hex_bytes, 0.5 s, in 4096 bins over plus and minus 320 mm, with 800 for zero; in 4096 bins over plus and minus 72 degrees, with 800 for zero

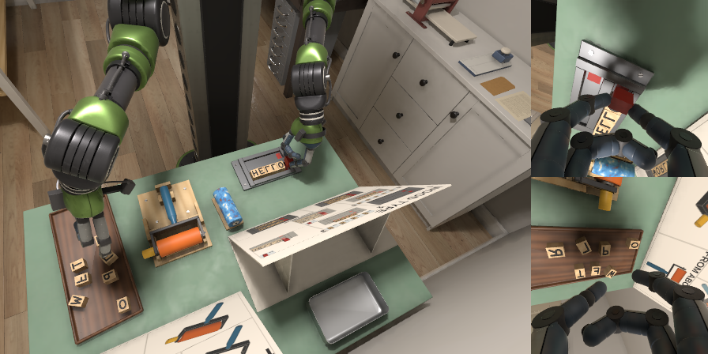R -267 571 175, -3 86 -51, 64 -37 -67, 8, tips 0 -24 145, 12 23 147, -12 -22 98. L 145 662 476, -25 96 -8, 66 11 -74, 0, tips 0 19 146, 12 -18 147, -12 21 97. Base. Camera 719, 10 85 52, 99 -12 0

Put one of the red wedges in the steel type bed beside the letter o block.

800800800800800800F0A8008008008008008008008008007FA7FF80A7F9807801FFF800800800800800800800800800800800800
